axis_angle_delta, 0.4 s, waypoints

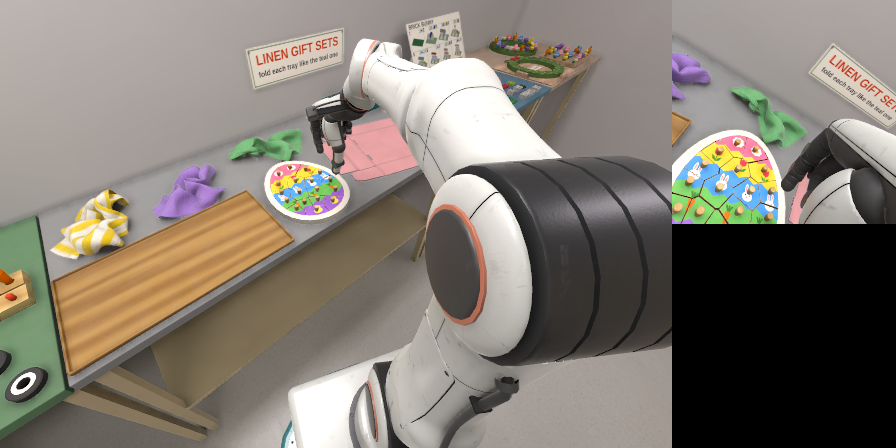R 615 -43 166, 7 0 -100, 98 17 7, 45, tips 21 21 177, 21 112 178, 9 62 105, -14 57 94, -30 56 85. Base. Camera 16 131 583, 64 -21 -74, -31 -95 0

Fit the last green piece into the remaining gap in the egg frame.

position: -0.4 -3.5 6.7; rotation: 0.05 1.00 0.04 0.3; gripper: 4.4; thumb: 0.0 0.1 0.0; index: 0.0 0.0 0.0; middle: 0.0 0.0 -0.1; ring: 0.0 0.0 0.0; little: 0.0 0.0 0.0
base: 0.0 0.0 0.0
